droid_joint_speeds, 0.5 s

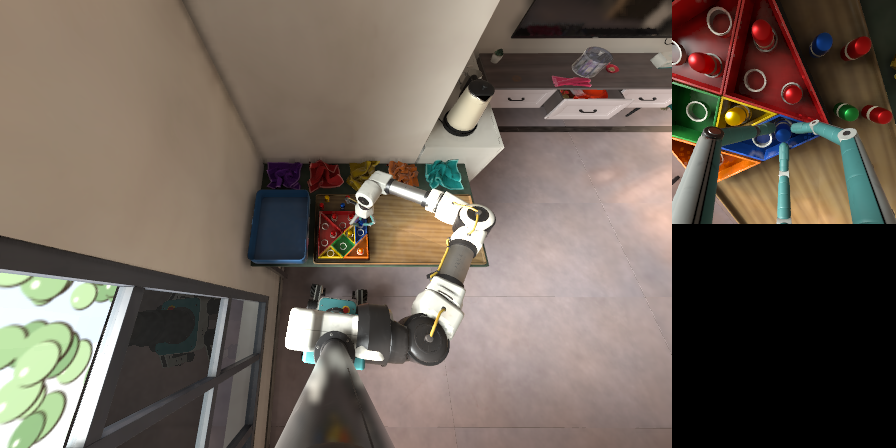R joints 87 33 -104 94 -97 74 -67, 502 -73 779, 0 0 -100, 64 -77 0, 26, tips 0 -20 198, 16 9 199, -17 10 199. Torso joints 332. Base. Camera 77 0 1831, 36 4 -93, 11 -99 0

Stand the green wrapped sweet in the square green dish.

[0.06, 0.02, 0.03, 0.03, 0.05, 0.06, -0.01, 0.83, 0.000, -0.002, 0.002, 0.000, 0.000, 0.000, 0.000, 0.000, 0.000, 0.000, 0.000, 0.000, 0.000]
